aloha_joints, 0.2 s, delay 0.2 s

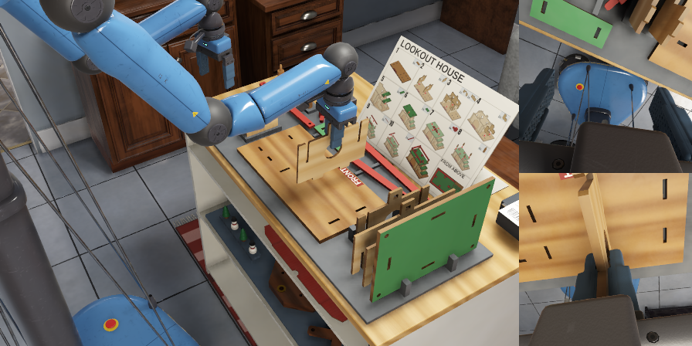R joints 16 25 79 3 -104 0, 570 -338 191, 2 6 -100, -26 -96 -6, 10. L joints -18 25 83 0 -108 18, 555 66 213, 0 0 -100, 0 -100 0, 94. Torso joints 820. Base. Camera -322 -1057 1063, 51 57 -65, 72 -70 -5
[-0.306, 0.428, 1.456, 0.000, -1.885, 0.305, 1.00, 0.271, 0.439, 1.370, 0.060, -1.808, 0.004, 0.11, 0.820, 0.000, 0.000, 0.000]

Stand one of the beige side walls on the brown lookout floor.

[-0.306, 0.428, 1.457, 0.000, -1.885, 0.305, 1.00, 0.099, 0.422, 1.347, 0.108, -1.754, 0.183, 0.00, 0.820, 0.000, 0.000, 0.000]
